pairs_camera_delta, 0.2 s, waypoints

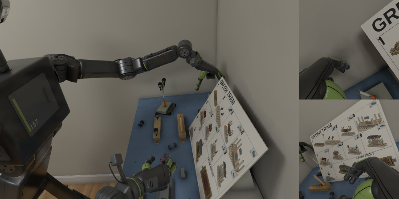R 33 199 669, 14 -17 97, 99 -7 -15, 30, tips 15 24 124, 24 69 125, 6 69 126, -10 40 66, -21 39 59. L 286 -62 962, 15 85 50, -99 13 7, 96, tips 15 12 123, 24 -106 124, 7 -106 125, -10 -40 66, -22 -39 59. Base. Camera 635, -14 -86 -49

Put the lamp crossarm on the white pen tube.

R: position x=+0 y=+0 z=+0 grip=+1 thumb thumb_x=+0 thumb_y=+0 thumb_z=+0 index index_x=+0 index_y=+0 index_z=+0 middle middle_x=+0 middle_y=+0 middle_z=+0 ring ring_x=+0 ring_y=+0 ring_z=+0 little little_x=+0 little_y=+0 little_z=+0 | L: position x=-22 y=+9 z=-5 rotation rx=+0.0 ry=+0.2 rz=+0.2 grip=-21 thumb thumb_x=+0 thumb_y=-16 thumb_z=+1 index index_x=+0 index_y=+16 index_z=+1 middle middle_x=+0 middle_y=+12 middle_z=+0 ring ring_x=+0 ring_y=+0 ring_z=+0 little little_x=+0 little_y=+0 little_z=+0 | base forward=+0 left=+0 turn_left=+0.0
